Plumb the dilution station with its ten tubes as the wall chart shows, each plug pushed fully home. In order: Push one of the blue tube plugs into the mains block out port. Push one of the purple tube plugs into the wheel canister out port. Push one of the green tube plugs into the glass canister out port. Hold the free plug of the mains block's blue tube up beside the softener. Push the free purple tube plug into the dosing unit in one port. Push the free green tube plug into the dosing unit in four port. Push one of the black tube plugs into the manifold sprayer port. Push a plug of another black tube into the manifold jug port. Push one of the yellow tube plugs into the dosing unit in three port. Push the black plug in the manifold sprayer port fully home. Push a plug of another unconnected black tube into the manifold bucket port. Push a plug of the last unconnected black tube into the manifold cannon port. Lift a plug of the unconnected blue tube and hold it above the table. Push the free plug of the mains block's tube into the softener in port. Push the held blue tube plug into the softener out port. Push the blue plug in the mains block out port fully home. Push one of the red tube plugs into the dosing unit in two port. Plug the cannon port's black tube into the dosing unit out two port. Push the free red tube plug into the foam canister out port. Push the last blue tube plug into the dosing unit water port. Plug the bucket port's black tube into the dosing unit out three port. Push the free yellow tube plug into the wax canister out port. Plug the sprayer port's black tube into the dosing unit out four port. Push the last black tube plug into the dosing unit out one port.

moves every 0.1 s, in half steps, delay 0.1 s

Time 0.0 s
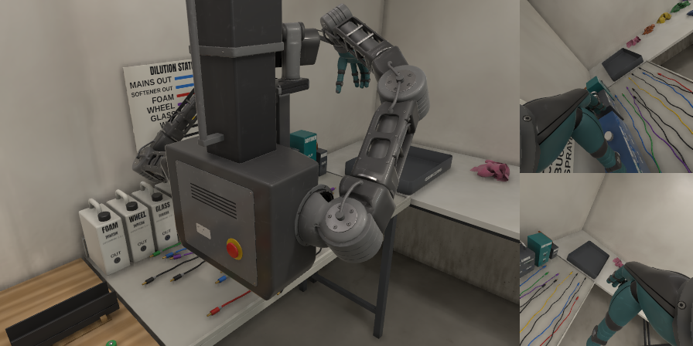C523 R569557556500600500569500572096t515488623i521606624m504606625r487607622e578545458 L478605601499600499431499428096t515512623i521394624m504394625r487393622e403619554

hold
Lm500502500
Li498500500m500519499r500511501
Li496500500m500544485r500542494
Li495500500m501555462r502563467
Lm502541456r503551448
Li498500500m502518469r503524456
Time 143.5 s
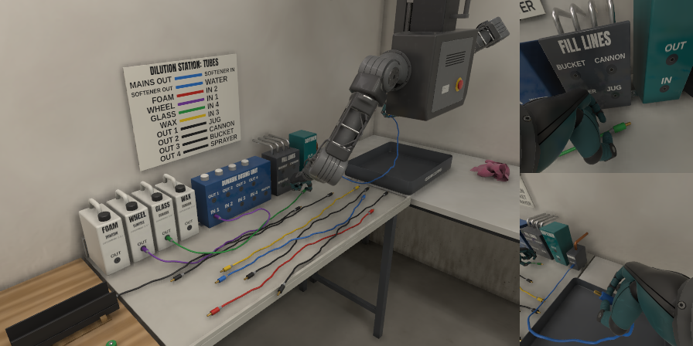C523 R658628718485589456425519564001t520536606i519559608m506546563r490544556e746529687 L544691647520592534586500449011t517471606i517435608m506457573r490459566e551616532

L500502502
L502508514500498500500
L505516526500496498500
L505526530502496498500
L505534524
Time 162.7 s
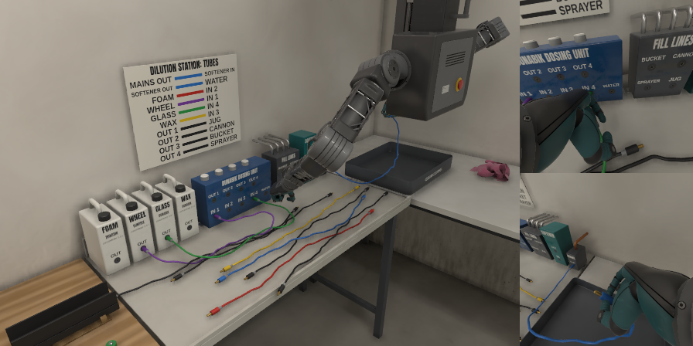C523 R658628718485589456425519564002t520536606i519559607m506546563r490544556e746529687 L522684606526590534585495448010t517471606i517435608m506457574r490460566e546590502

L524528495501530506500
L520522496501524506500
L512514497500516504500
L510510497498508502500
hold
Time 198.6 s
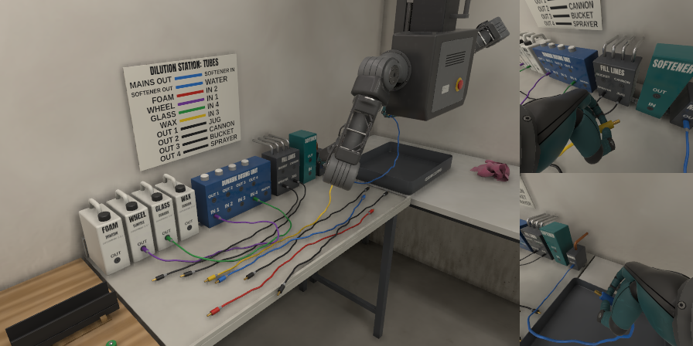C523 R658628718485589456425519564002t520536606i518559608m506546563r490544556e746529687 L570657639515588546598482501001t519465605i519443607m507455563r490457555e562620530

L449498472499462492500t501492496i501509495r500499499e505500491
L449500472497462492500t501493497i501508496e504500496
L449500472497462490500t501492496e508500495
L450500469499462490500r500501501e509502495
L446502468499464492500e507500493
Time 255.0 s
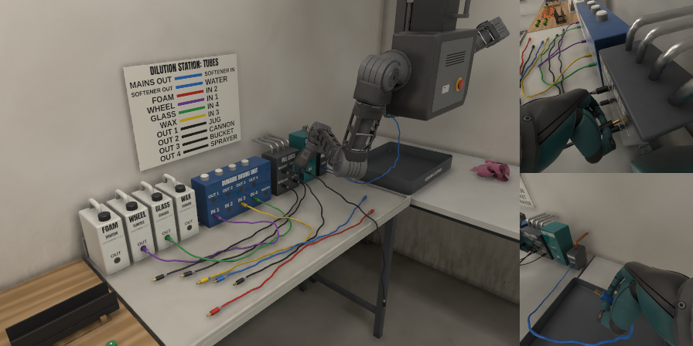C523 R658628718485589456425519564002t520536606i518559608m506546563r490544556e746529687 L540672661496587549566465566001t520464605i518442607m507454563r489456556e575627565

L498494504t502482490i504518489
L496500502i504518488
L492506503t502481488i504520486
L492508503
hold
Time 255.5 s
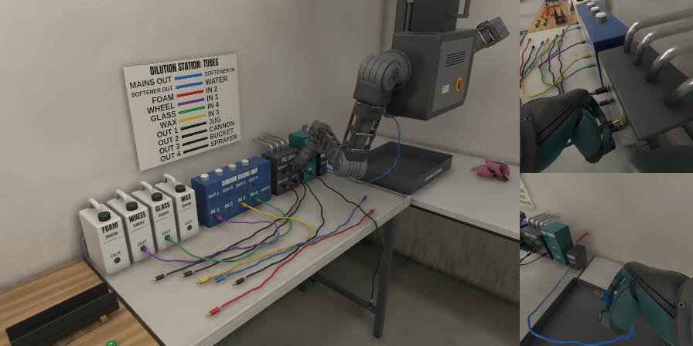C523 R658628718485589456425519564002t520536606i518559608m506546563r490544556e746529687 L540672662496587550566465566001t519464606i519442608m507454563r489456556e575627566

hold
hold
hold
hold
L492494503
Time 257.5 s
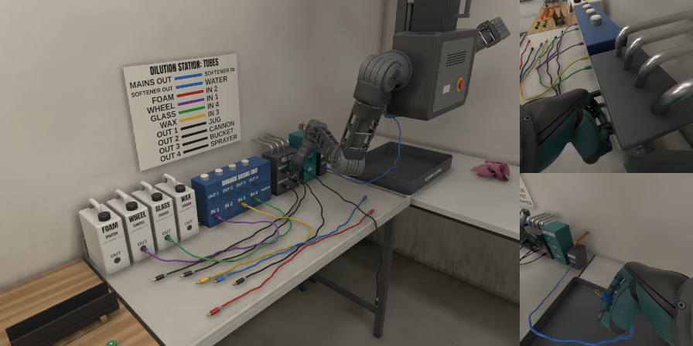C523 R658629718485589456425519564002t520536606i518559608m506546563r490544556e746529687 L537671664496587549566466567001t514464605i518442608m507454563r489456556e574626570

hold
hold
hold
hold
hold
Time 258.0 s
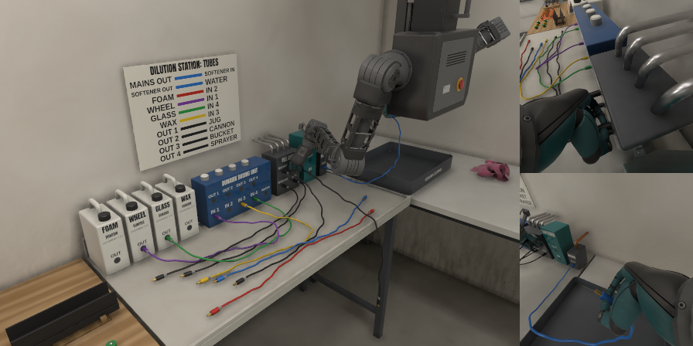C523 R658629718485589456425519564002t520536606i518559607m506546563r490544556e746529687 L537671664496587549566466567001t514464605i518442608m507454563r489456556e574626570

hold
hold
hold
hold
hold
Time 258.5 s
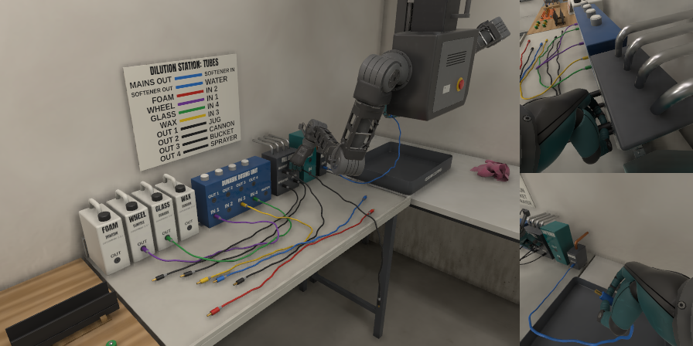C523 R658629718485589456425519564002t520536606i518559607m506546563r490544556e746529687 L537671664496587549566466567001t514464605i518442608m507454563r489456556e574626570

hold
hold
hold
hold
hold
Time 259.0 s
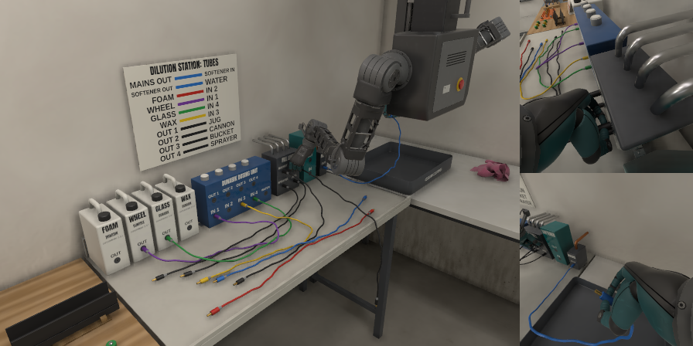C523 R658629718485589456425519564002t520536606i518559607m506546563r490544556e746529687 L537671664496587549566466567001t514464605i518442608m507454563r489456556e574626570

hold
hold
hold
hold
hold
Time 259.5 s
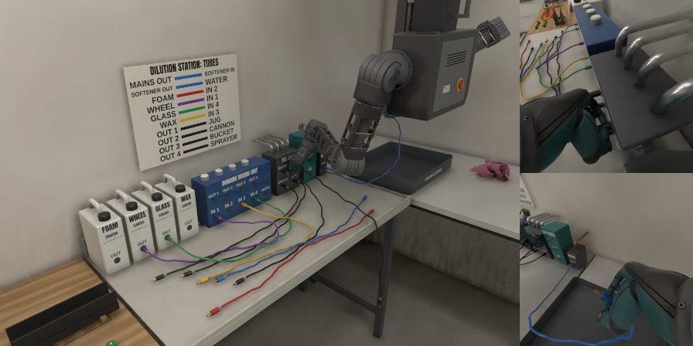C523 R658629718485589456425519564002t520536606i518559607m506546563r490544556e746529687 L537671664496587549566466567001t514464605i518442608m507454563r489456556e574626570

hold
Rt500509495i502491495
hold
hold
hold
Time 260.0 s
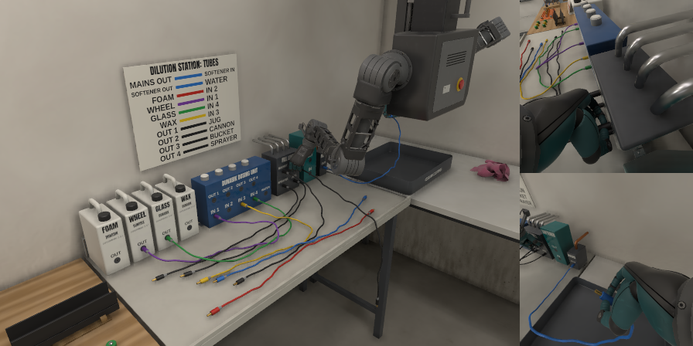C523 R658629718485589456425519564002t520536606i519559608m506546563r490544556e746529687 L537671664496587549566466567001t514464605i518442608m507454563r489456556e574626570

hold
hold
hold
hold
hold
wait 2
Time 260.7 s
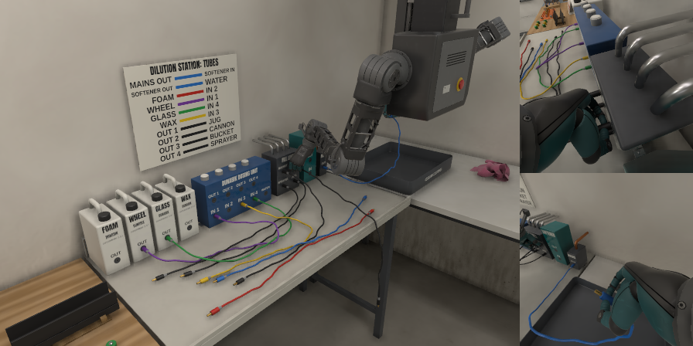C523 R658629718485589456425519564002t520536606i519559608m506546563r490544556e746529687 L537671664496587549566466567001t514464605i518442608m507454563r489456556e574626570

L489494509t503490495i502511494
L496498500t499500500i500501500e495502489
L499492494t500502500i500498500
L503484488t500501500i500499500
L513474474498502502500t501502501i500498500
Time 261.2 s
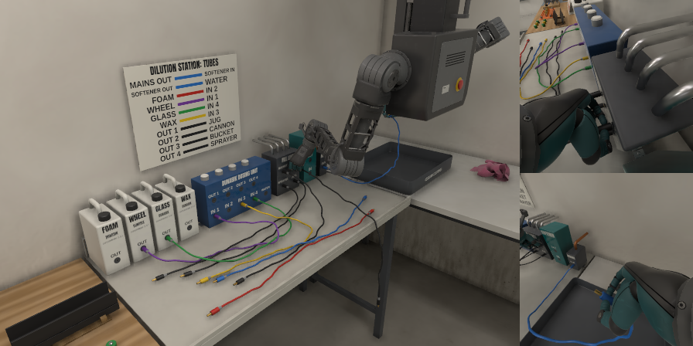C523 R658628718485589456425519564002t520536606i519559608m506546563r490544556e746529687 L536670664495587550566465566003t514465606i518441609m507454563r489456556e573627568

L524466461494500505500t500505501i499494500m500501502r500501501
L541468451485500512500t501505501m500502506r501502505
L558474447480502520500t502503500m500502507r501503506
L570482442477502525500m500501507r501502507e515504472
L573488437477500525500t502501500m500500505r500501505e513504472
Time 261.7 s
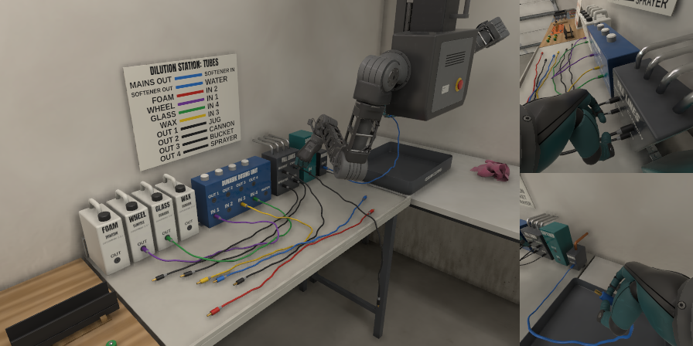C523 R657628718485589456425519564002t520536606i519559608m506546563r490544556e746529687 L544662653488590542569477568010t515470607i517435608m507456568r490459560e576628561

L573496433480500520500m500500504r500500504e524504465
L573506429483498514500e557506453
L574516423489498509500r500500501e568504440
L574522421e557498431
L571526420e546492424
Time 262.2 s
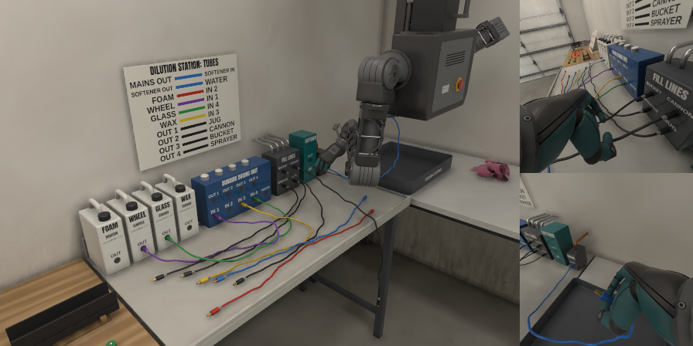C523 R658628718485589456425519564002t520536606i519559608m506546563r490544556e746529687 L563662634473592528571499570011t517471607i517434608m507457574r490460566e586629550

L569528420500498500500e560484423
L571530420e576476421
L573530419498498500500e572468423
L571530418e566462426
L569530420500498502500e559458431
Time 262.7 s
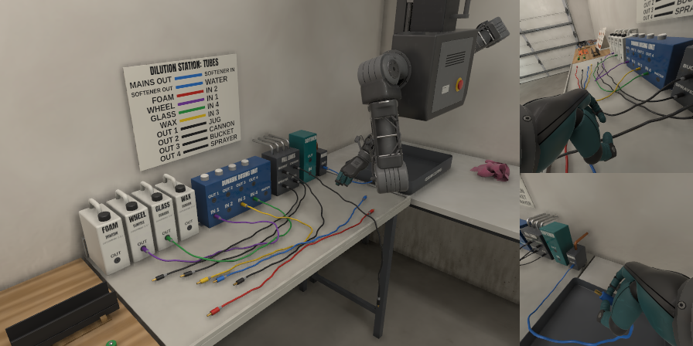C523 R658628718485589456425519564002t520536606i519559608m506546563r490544556e746529687 L582670613473592528570500571011t517472607i517434608m507457574r490460566e602624529

L570532422e557454437
L566532426500498500500e552454446
L561534433
L556534441e528468467
L543530455e526474479
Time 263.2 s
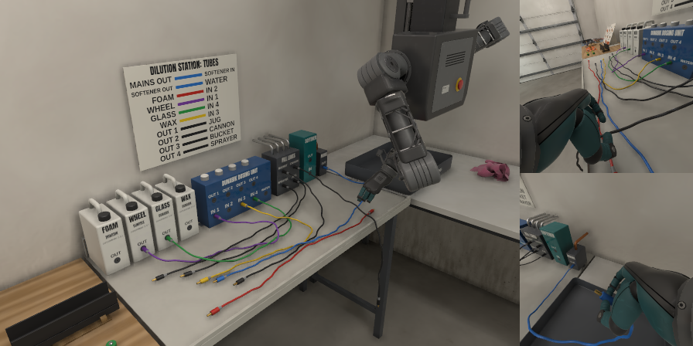C523 R658628718485589456425519564002t520536606i519559608m506546563r490544556e746529687 L600678593472592527569500572011t517472607i517435608m507457574r490460566e616613513

L533522468e527476487
L516510484e517486494
Le508494499
hold
hold
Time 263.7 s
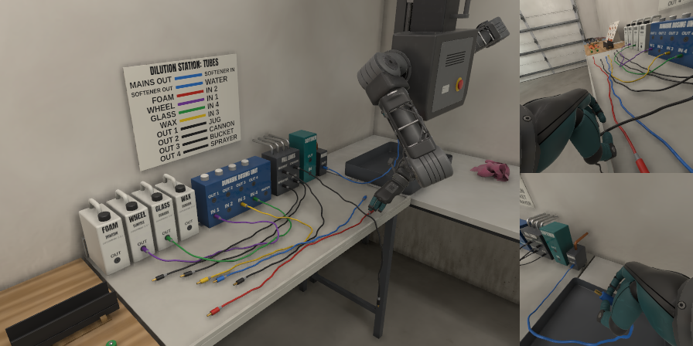C523 R658628718485589456425519564002t520536606i519559608m506546563r490544556e746529687 L607683586472592527569500572011t517472607i517434608m507457574r490460566e621608509

hold
hold
hold
hold
L498502500
L486510502
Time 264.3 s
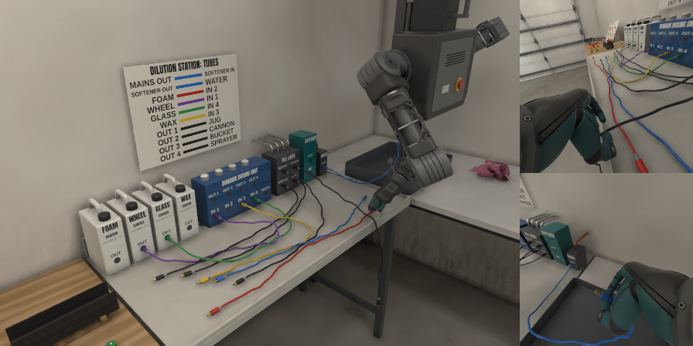C523 R658628718485589456425519564002t520536606i519559608m506546563r490544556e746529687 L607683586472592527569500572011t517472607i517434608m507457574r490460566e621608509

L472518503
L464526504502500500500
L466532504
L480534502
L490530501
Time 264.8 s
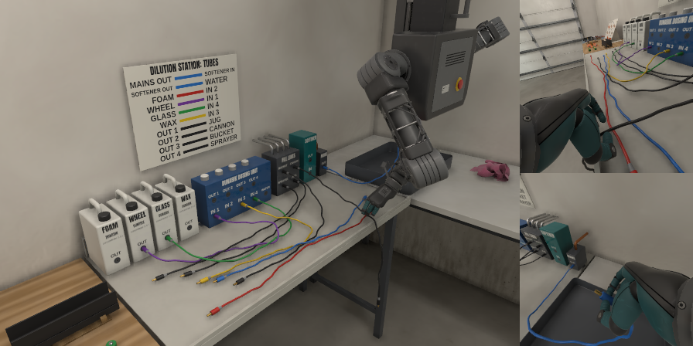C523 R658628718485589456425519564002t520536606i519559608m506546563r490544556e746529687 L600688587472592528569499572011t517472607i517434608m507457574r490460566e618610510

L500518500
hold
hold
Lt501495500i501506500
hold
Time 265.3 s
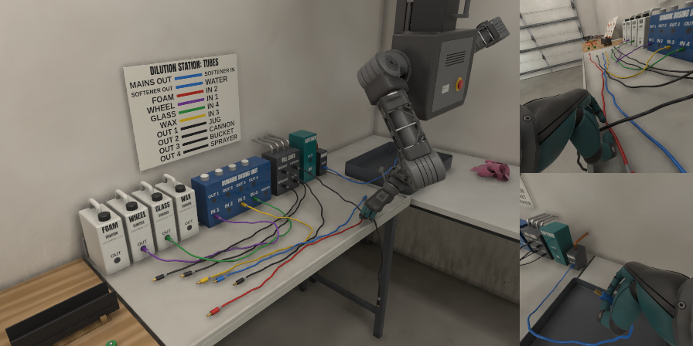C523 R658628718485589456425519564002t520536606i519559608m506546563r490544556e746529687 L599692587472592528569499572011t517471607i517435608m507457574r490460566e617611511

Lt500496500i501506500
Lt500498500i501506500
Li501506500
Lt500498499i501506499
Lt500497499i501505499
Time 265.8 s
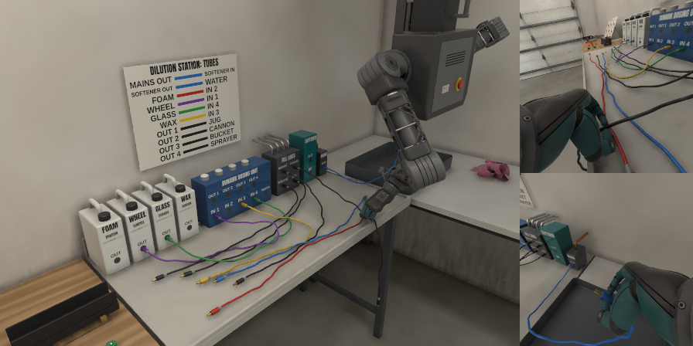C523 R658628718485589456425519564002t520536606i519559608m506546563r490544556e746529687 L599692587472592528569499572000t518466607i519445609m507457574r490460566e617611511

Lt499496500i500505499
Li500505499
Lt499498500i500503499
Lt501491495i502509494m500500499r500500499
Lt502483489i504516488m500500497r500500497
L498498500t503477485i505521483
L496486502m500500497r500500497
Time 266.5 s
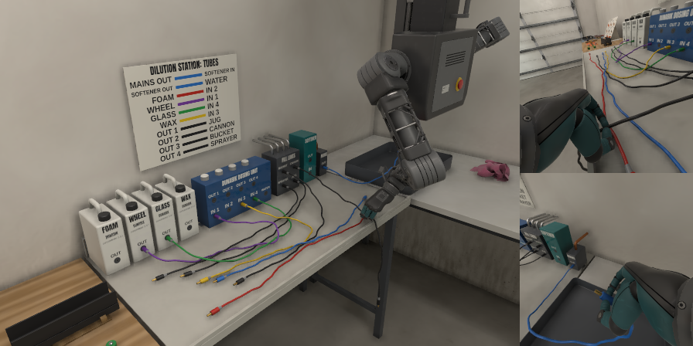C523 R658628718485589456425519564002t520536606i519559608m506546563r490544556e746529687 L599692587472592528569499572000t518464606i519448608m507457572r490460564e617611511

L493472507m500500497r500500497
L492462515504500504500m500500497
L488460521507502507500m500500497r500500497
L487460528511502513500m500500497
L487462532514502517500m500500497r500499497e490508503
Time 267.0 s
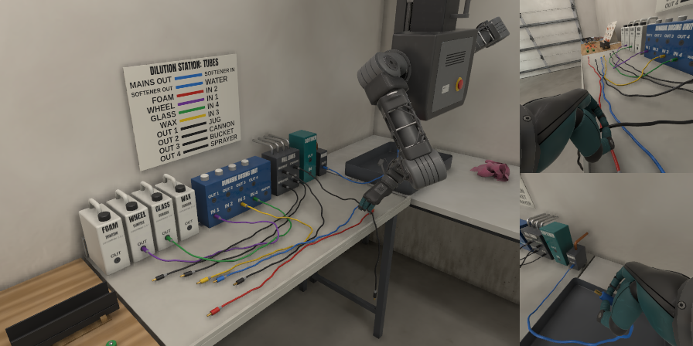C523 R658628718485589456425519564002t520536606i519559608m506546563r490544556e746529687 L597684590469590531570499572000t518463606i519448608m507457567r490459560e617610510

L487464532514504519500m500500497
L487464532514504517500r500499498
L489472525511502513500m500499498r500499498
L492480519509502511500
Lr500499499
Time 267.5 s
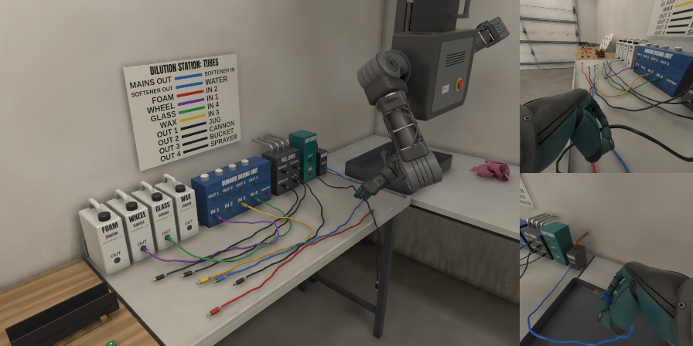C523 R658628718485589456425519564002t520536606i519559608m506546563r490544556e746529687 L594675598458580543571500570000t518463606i519448608m507456564r490458556e615612511

L498498502502500502500
hold
hold
hold
hold
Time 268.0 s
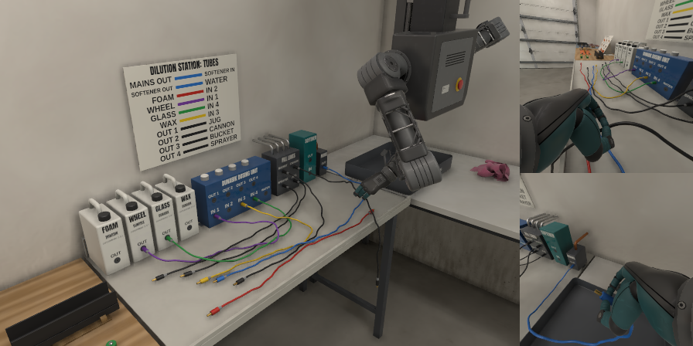C523 R658628718485589456425519564002t520536606i519559608m506546563r490544556e746529687 L593674599457579544572500570000t519462606i519449607m507456563r490457556e615612512

hold
L491486513502500502500
L483472528505500506500
L475458543507500507500
L468450552509500507500
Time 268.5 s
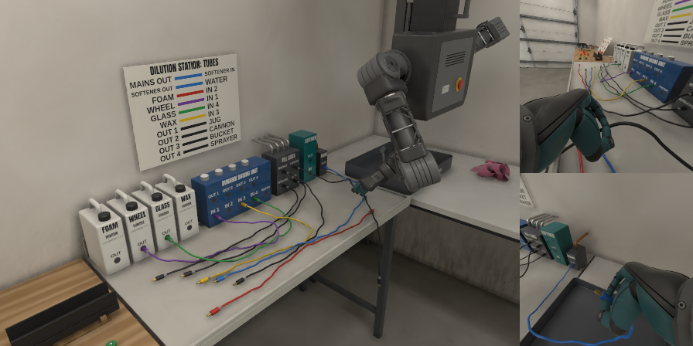C523 R658628718485589456425519564002t520536606i519559608m506546563r490544556e746529687 L591670603455577546572500570000t519462606i519449607m507456563r490457556e615613513

L464444556509500509500
L464444556509500511500
L466444556509500511500e490522535
L464442556511500509500
L464442556511500509500
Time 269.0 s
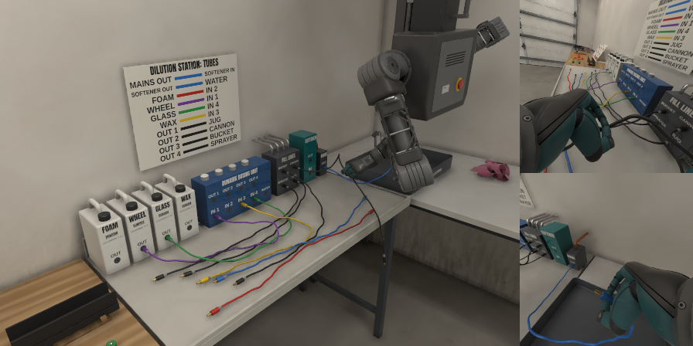C523 R658628718485589456425519564002t520536606i519559608m506546563r490544556e746529687 L582655618449569552572500570000t519462606i519449607m507456563r490457556e614618521

L466442554511500511500
L467440550511500513500
L469440548511500511500
L471442544511500511500
L472444541511500511500
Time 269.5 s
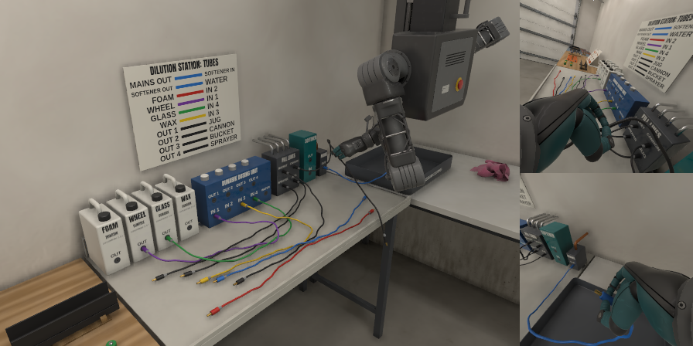C523 R658628718485589456425519564002t520536606i519559608m506546563r490544556e746529687 L573638631443558558571500570000t519462606i519449607m507456563r490457556e613623531

L474444539511500513500
L476442539511500513500e482514538
L476442537511500513500
L476440537513500513500
L476440537513500513500
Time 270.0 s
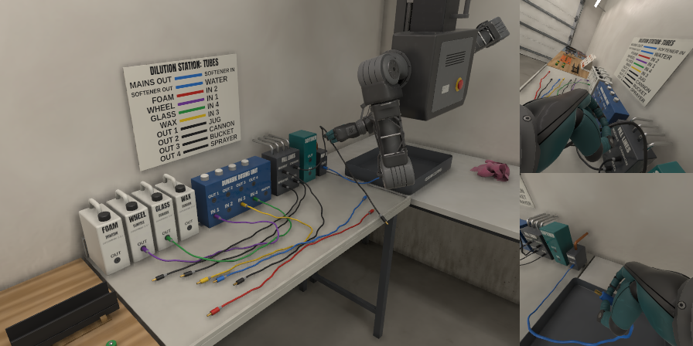C523 R658628718485589456425519564002t520536606i519559608m506546563r490544556e746529687 L566623642437545563571500570000t519462606i519449607m507456563r490457556e609626542

L478442537513502513500
L476442535513500513500
L476440535513500513500e463510548
L476440537511500513500e446510552
L476442537511500513500e451506550
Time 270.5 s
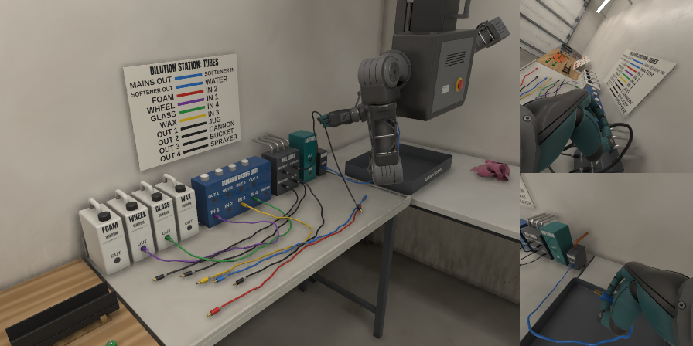C523 R658628718485589456425519564002t520536606i519559608m506546563r490544556e746529687 L560606651433530568571500570000t519462606i519449607m507456563r490457556e604629553

L481452530511500509500e457502543
L486464522509500507500e455500533
L491480511e468500520
hold
hold
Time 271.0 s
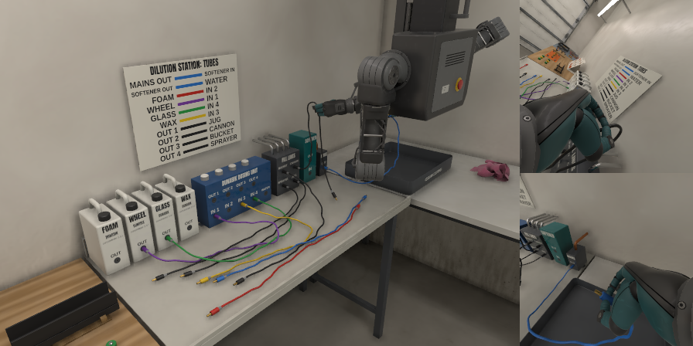C523 R657628718485589456425519564002t520536606i519559608m506546563r490544556e746529687 L556597657431521570571500570000t519462606i519449607m507456563r490457556e593629564

hold
L500498500
hold
hold
hold
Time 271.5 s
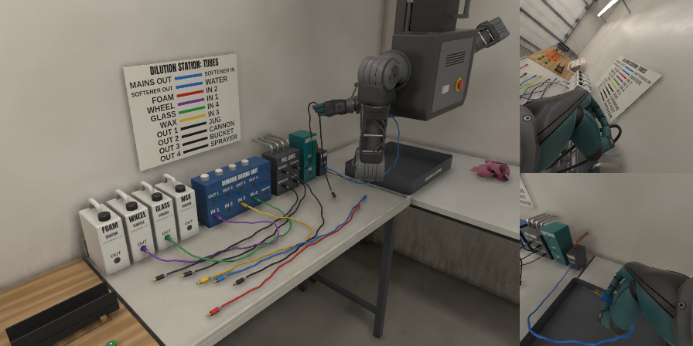C523 R658628718485589456425519564002t520536606i519559608m506546563r490544556e746529687 L556596657431521570571500570000t519462606i519449607m507456563r490457556e593629564

hold
hold
L488508485498500498500
L475516471496500496500
Rt501509496 L460524452493500495500
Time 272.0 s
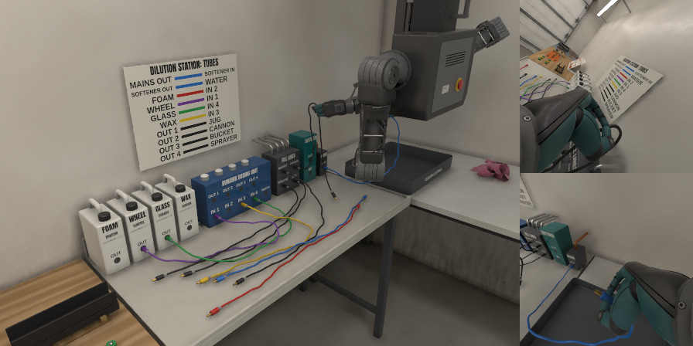C523 R658628719485589456425519564002t520536606i519559608m506546563r490544556e746529687 L554598655432522570571500570000t519462606i519449607m507456563r490457556e593629563

L449530441493500493500
L444534436491500491500e474496426
L446536436491500491500e474492426
L447538438491500489500e478488426
L449542437489500489500e482486428
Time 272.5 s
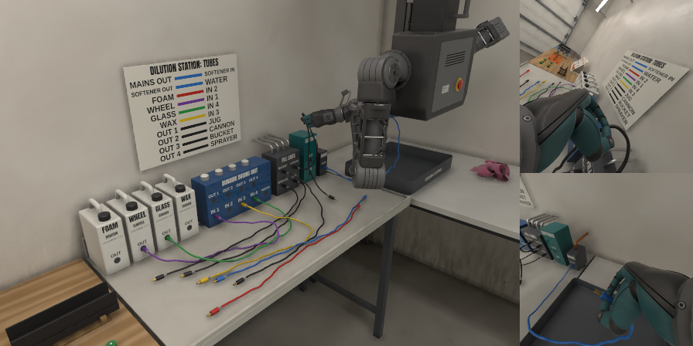C523 R657628718485589456425519564002t520536606i519559608m506546563r490544556e746529687 L541607640434532568572500570000t519462606i519449607m507456563r490457556e587629545

L451544437489498489500e484482429
L453548439489498489500e486478431
L455552441489500487500e486476433
L457554440487500487500e487474437
L459556442487498487500e490474443
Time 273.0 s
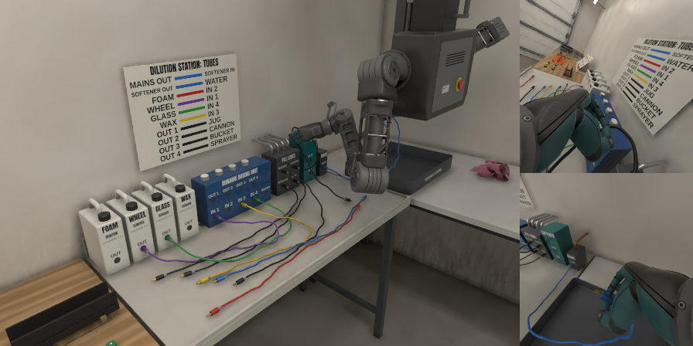C523 R658628718485589456425519564002t520536606i519559608m506546563r490544556e746529687 L529618626438544564572500570000t519462606i519450607m507456563r490457556e582624526

L462560444486498485500e490472449
L466564447486500485500e491474455
L468566449484500486500e492476461
L475568455484500486500e493480471
L479568460484500484500e493482477
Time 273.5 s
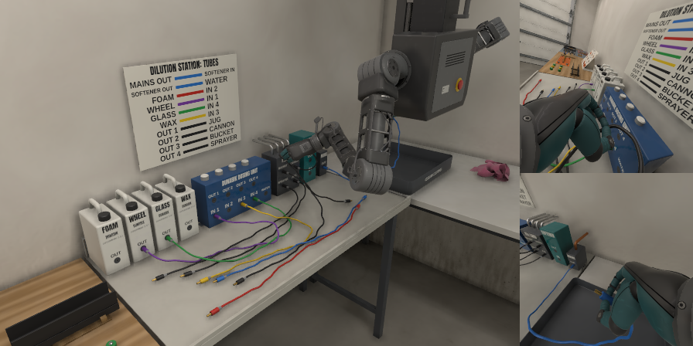C523 R658628718485589456425519564002t520536606i519559608m506546563r490544556e746529687 L519637610445561557572500570000t519462606i519450607m507456563r490457556e579617512

L484570462484498484500e496488484
L486570465484498484500e497492490
L490572469484500484500e495496494
L493574471484500484500e496498498
L495576472484500484500e496500502
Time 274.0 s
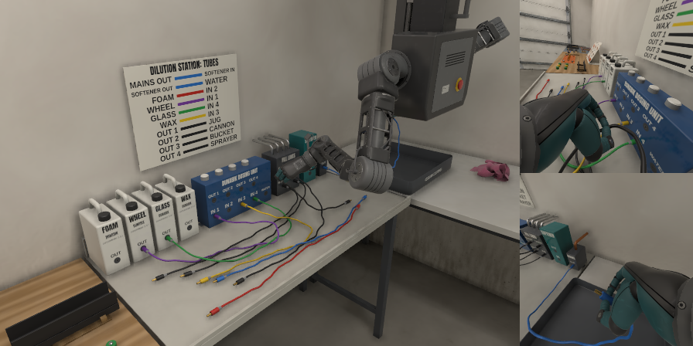C523 R658628718485589456425519564002t520536606i519559608m506546563r490544556e746529687 L516657600455576547572500570000t519462606i519450607m507456563r490457556e578613508

L495574474484500484500e495502507
L495576474482500484500e495506509
L497572472484500484500e493506511
L498558478486500485500
L496542486491500489500i504518486
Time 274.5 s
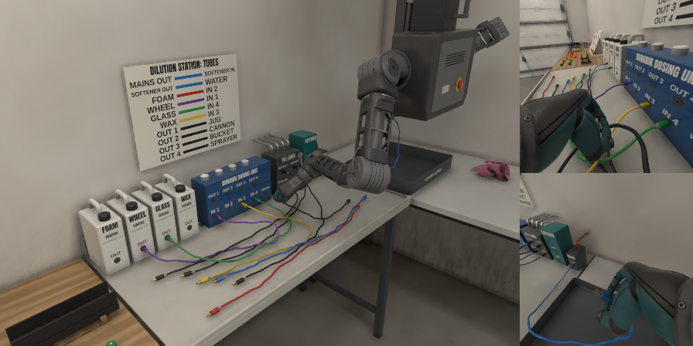C523 R658628718485589456425519564002t520536606i519559608m506546563r490544556e746529687 L515677593466588534571500570000t519462606i519450607m507456563r490457556e577614510

L499522494495500494500t501486491i503512491m500500502r500501502
L502508498t500499498i500497498m499501504r500502506
Lt499508500i498487500m499501509r500501507
Lt499510501i498485501m500501506r500500507
Lt499511502i498488501m500500503r500501505
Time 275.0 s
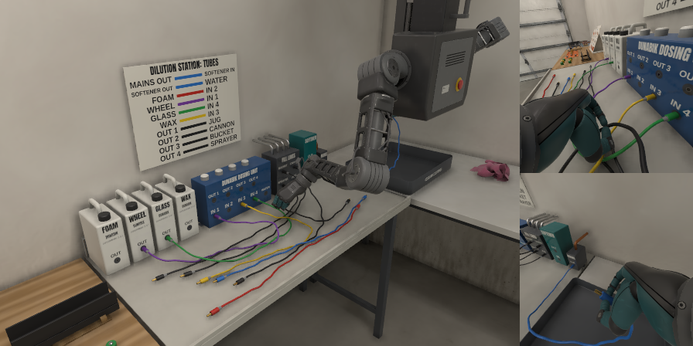C523 R658628718485589456425519564002t520536606i519559608m506546563r490544556e746529687 L515682591469590532572500570001t518465605i518442607m506457570r490459562e577615511

Li499496501m500500502
Lm500500503
L500496500t500499500i500501500
L506482499
L514464498
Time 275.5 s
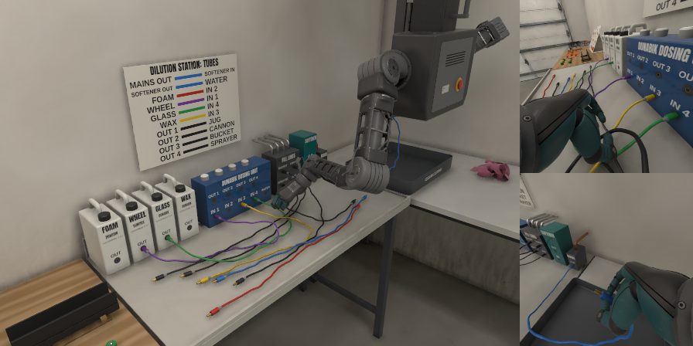C523 R658628718485589456425519564002t520536606i519559608m506546563r490544556e746529687 L515681591469590532572500570012t517473607i517434608m506457573r490460566e577615511

L524448499e502488484
L530440503500502500500e500486480
L543448507498514500500
L558464512498526500500t500499499
L568482514498532500500
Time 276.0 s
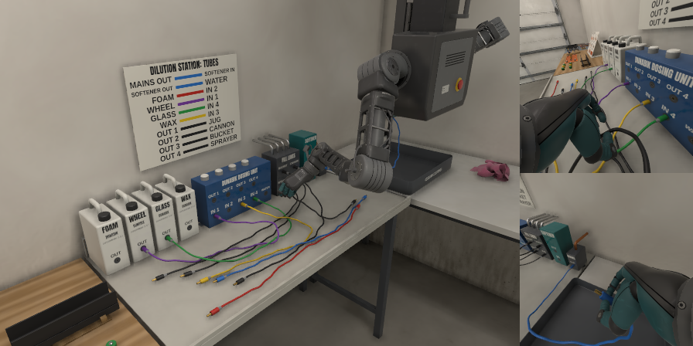C523 R657628718485589456425519564002t520536606i519559608m506546563r490544556e746529687 L523668592471590533576500565011t518472607i517435608m506457574r490460566e577611506

L572494516498536500500
L574500518498538500500e491470471
L574502516498538498500e487472473
L574502518500538498500e488476479
L574500518500538498500t499501501e490478483
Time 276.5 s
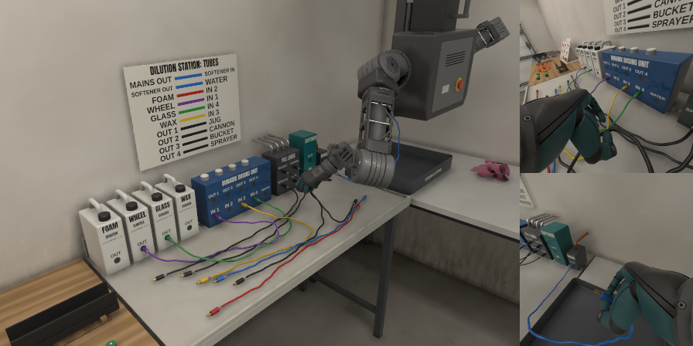C523 R658628718485589456425519564002t520536606i519559608m506546563r490544556e746529687 L543667596484591539593501537010t518471606i517435608m506457574r490460566e576604498

L574500518498538500500e490482487
L574500518498538500500t500500501
L574502518500538498500
L574502518500538498500
L572508518498538500500
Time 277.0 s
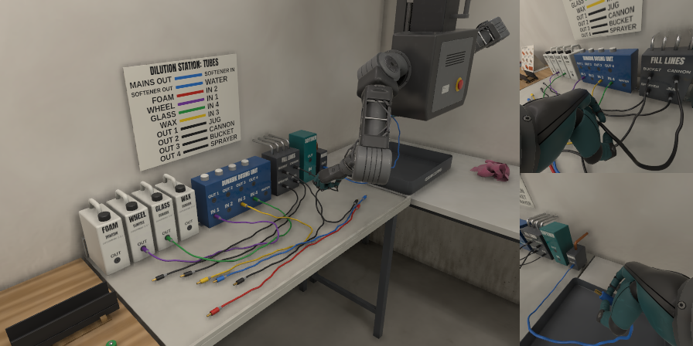C523 R658628718485589456425519564002t520536606i519559608m506546563r490544556e746529687 L564667601498591541600501503010t517471607i517435608m506457574r490460566e574600495

L572516518498536500500
L568528516500534498500m500499501e497508508
L562538515500532498500e495512511
L556548514498530498500e502516514
L556556514498528498500e508520517
